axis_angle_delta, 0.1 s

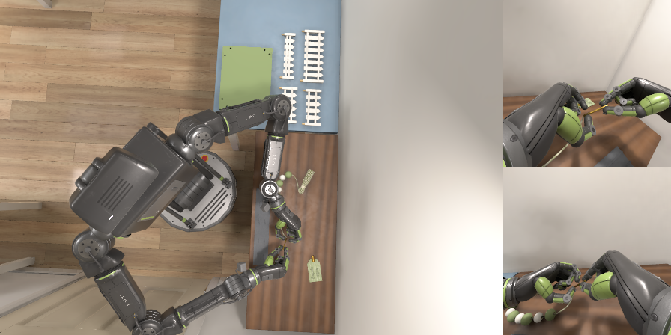R 514 127 140, -15 77 -62, 88 39 28, 0, tips 15 40 124, 16 55 126, 6 44 68, -10 42 60, -21 40 55. L 512 157 106, 49 -73 -47, -87 -44 -22, 4, tips 18 -33 105, 18 -61 107, 6 -43 72, -10 -40 64, -22 -39 58. Base. Camera 305 185 1263, -7 8 -99, 75 66 0

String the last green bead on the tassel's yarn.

right position: 0.0 0.0 0.0; thumb: 0.1 0.5 -0.2; index: 0.1 -0.5 -0.2; middle: 0.0 0.0 0.0; ring: 0.0 0.0 0.0; little: 0.0 0.0 0.1
left position: 0.0 0.0 0.0; rotation: -0.77 0.64 0.00 0.1; gripper: 0.4; thumb: 0.0 0.0 0.1; index: 0.0 0.1 0.1; middle: 0.0 0.0 0.1; ring: 0.0 0.0 0.1; little: 0.0 0.0 0.2
base: 0.0 0.0 0.0
